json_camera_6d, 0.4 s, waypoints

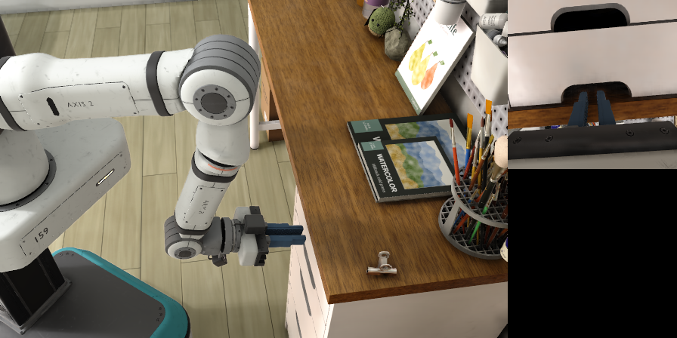R 86 130 1009, 97 2 24, -16 -71 69, 13. Camera 905, -1 -70 -72
{"arm": {"position": [0.086, 0.130, 1.009], "rotation": [-0.186, 0.708, 0.681, -0.156, -0.705, 0.691], "gripper": 0.013}}

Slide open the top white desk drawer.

{"arm": {"position": [0.133, 0.128, 1.021], "rotation": [-0.200, 0.706, 0.679, -0.153, -0.707, 0.691], "gripper": 0.014}}
